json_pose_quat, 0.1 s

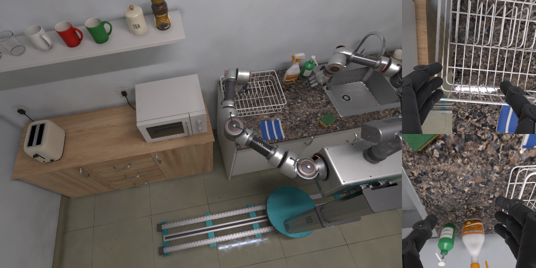R 610 -92 1168, 19 -1 -98, 4 100 -1, 85, tips 0 -57 145, 23 46 147, 0 46 147, -23 46 147. L 696 391 1127, 25 -2 -97, -5 -100 1, 86, tips 0 56 146, 23 -47 147, 0 -47 147, -23 -47 147. Base. Camera -175 729 2270, 47 -4 -88, -17 -98 -5
{"right": {"position": [0.610, -0.092, 1.168], "rotation": [0.097, 0.019, 0.995, -0.005], "gripper": 0.085, "thumb": [0.000, -0.057, 0.145], "index": [0.023, 0.046, 0.147], "middle": [0.000, 0.046, 0.147], "ring": [-0.023, 0.046, 0.147]}, "left": {"position": [0.696, 0.391, 1.127], "rotation": [0.006, 0.991, -0.024, 0.128], "gripper": 0.086, "thumb": [0.000, 0.056, 0.146], "index": [0.023, -0.047, 0.147], "middle": [0.000, -0.047, 0.147], "ring": [-0.023, -0.047, 0.147]}, "base": [0.000, 0.000, 0.000]}

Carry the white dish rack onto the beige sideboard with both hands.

{"right": {"position": [0.640, -0.052, 1.152], "rotation": [0.130, 0.023, 0.991, -0.007], "gripper": 0.068, "thumb": [0.000, -0.048, 0.145], "index": [0.023, 0.036, 0.147], "middle": [0.000, 0.036, 0.147], "ring": [-0.023, 0.036, 0.147]}, "left": {"position": [0.725, 0.428, 1.118], "rotation": [0.009, 0.984, -0.028, 0.174], "gripper": 0.068, "thumb": [0.000, 0.047, 0.145], "index": [0.023, -0.036, 0.147], "middle": [0.000, -0.036, 0.147], "ring": [-0.023, -0.036, 0.147]}}
